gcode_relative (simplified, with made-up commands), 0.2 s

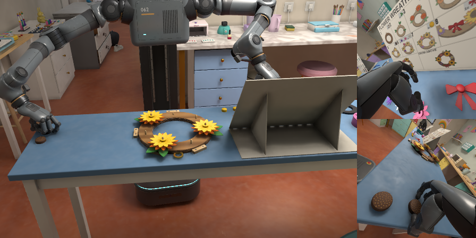R 503 -504 0, 1 -1 -100, 39 92 -1, 25, tips 17 18 108, 27 75 109, 6 44 75, -13 40 67. L 524 378 87, 0 0 -100, -82 -58 0, 12, tips 17 -26 107, 26 -66 109, 6 -43 75, -13 -41 67. Base. Camera 1541 -133 603, -86 13 -49, 16 99 -2

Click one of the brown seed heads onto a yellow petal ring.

T1 G91 G1 X0.0 Y0.0 Z0.0 A0.0 B0.0 C0.0 S18.9
T1 M100 (thumb) -0.1 5.2 0.0
T1 M100 (index) -0.3 -5.1 -0.1
T2 G91 G1 X0.0 Y0.0 Z0.0 A0.0 B0.0 C0.0 S12.3
